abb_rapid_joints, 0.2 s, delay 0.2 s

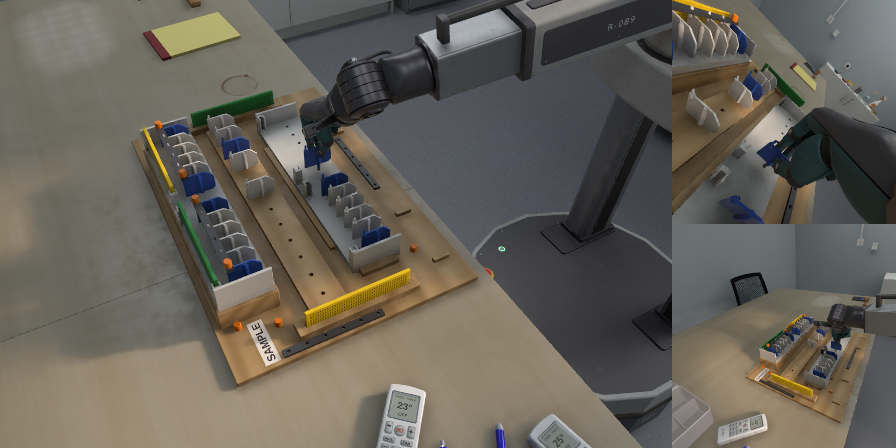R joints 10 80 115 -41 -74 84, 649 -225 79, -2 -7 -100, 9 -99 7, 3, tips 15 40 122, 23 59 122, 7 57 123, -8 29 67, -17 30 59. Torso joints 621. Base. Camera 1000 550 774, -31 -62 -73, -89 46 -1
MoveAbsJ [10.0,80.3,114.6,-41.4,-73.7,84.0], vmax, fine, tool0;
g_MoveTo 3.4;
Set_thumb [14.7,39.5,121.8];
Set_index [23.2,59.2,122.2];
Set_middle [6.6,56.5,123.2];
Set_ring [-8.1,29.0,66.6];
Set_little [-17.1,30.5,59.1];
Set_torso [621.0];
Set_base [0.0,0.0,0.0];

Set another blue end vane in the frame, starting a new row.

MoveAbsJ [9.9,79.4,112.5,-42.2,-72.0,83.4], vmax, fine, tool0;
g_MoveTo 0.0;
Set_thumb [13.9,44.0,120.5];
Set_index [23.1,58.2,122.0];
Set_middle [6.3,52.4,121.3];
Set_ring [-8.3,29.4,65.1];
Set_little [-16.3,30.7,59.6];
Set_base [-0.2,-0.1,0.0];
